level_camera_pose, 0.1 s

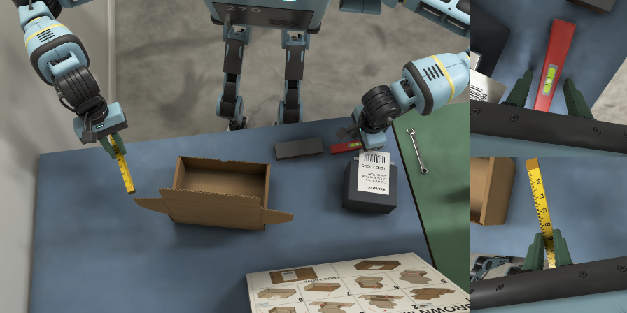R -317 970 430, 18 93 -32, -93 5 -37, 15. L 311 1081 494, -1 100 -1, -20 0 98, 49. Base. Camera 1098, -2 92 39, 100 3 0
R421742358518593468407505463015 L578770373499600499480500598049 B500500500

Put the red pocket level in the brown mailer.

R421742358518593468407505463009 L578770373499600499480500598018
